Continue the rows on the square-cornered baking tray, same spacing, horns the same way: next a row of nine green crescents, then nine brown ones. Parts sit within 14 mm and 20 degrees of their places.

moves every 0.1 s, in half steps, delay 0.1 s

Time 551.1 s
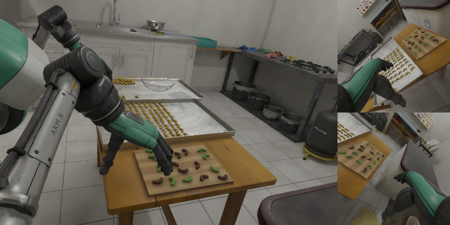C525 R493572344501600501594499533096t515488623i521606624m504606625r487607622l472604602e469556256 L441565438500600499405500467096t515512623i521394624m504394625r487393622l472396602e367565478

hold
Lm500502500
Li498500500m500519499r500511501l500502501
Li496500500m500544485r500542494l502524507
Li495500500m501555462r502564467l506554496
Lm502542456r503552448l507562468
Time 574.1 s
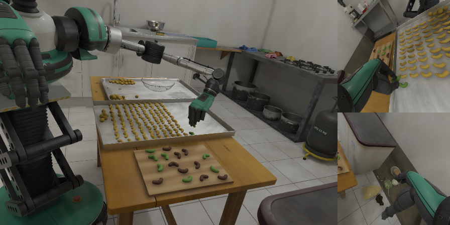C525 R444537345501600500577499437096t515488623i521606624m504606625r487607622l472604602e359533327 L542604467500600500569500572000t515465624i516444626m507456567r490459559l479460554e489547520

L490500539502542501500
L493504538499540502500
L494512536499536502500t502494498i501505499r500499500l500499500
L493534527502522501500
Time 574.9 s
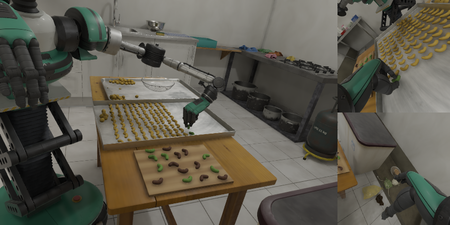C525 R444537345501600500577499437096t515488623i521606624m504606625r487607622l472604602e359533327 L539612478500600500590500544000t516464624i516443626m507456566r490458559l478459554e490550516

L498510499t500501500i500499500
L499502502t500501500i500499500
L502500501t500502500i500498500
Lt500502500i500497500
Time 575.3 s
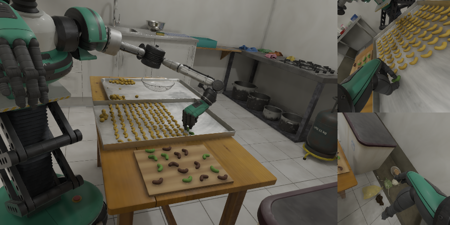C525 R444537345501600500577499437096t515488623i521606624m504606625r487607622l472604602e359533327 L539615478500600500590500544001t516466624i516442626m507456566r490458559l478459554e490551516

Lt500505500i499494499m500500501r500500501l500500501
Lm500501503r500500502l500500502
Lt499502500m500502504r500500503
Li500499500m500502504r500500503
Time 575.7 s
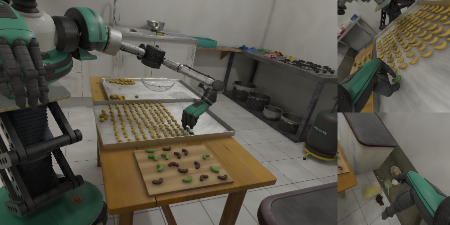C525 R444537345501600500577499437096t515488623i521606624m504606625r487607622l472604602e359533327 L540615478500600500590500544008t516470624i515437625m507457568r490458561l478459555e490551515

L500488500t500501500i500498500m500501503l500500502
L500466500m500500502r500500502
L493448485500494500500r500500502e498474518
L479442459500484500500m500499501l500500501
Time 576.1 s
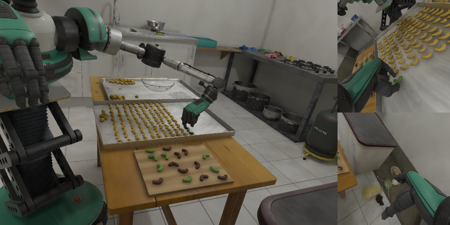C525 R444537345501600500577499437096t515488623i521606624m504606625r487607622l472604602e359533327 L540611478500600500590500544009t515471624i515435625m507458572r490458564l478459557e490550516

L463454432500476500500m500499501r500501501
L453474411498470499500r500501501l500501501
L449492404498466499500m499499501
L448498401498464499500r500501501l501501502
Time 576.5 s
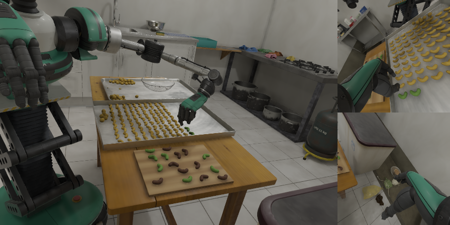C525 R444537345501600500577499437096t515488623i521606624m504606625r487607622l472604602e359533327 L532604463500600501581499559010t515471624i515434625m507457573r490459565l478460558e488546521

L448500401498464499500l501501501
L448500401498464499500
L448500401498464499500m500500501
L447500399498464499500e503506491
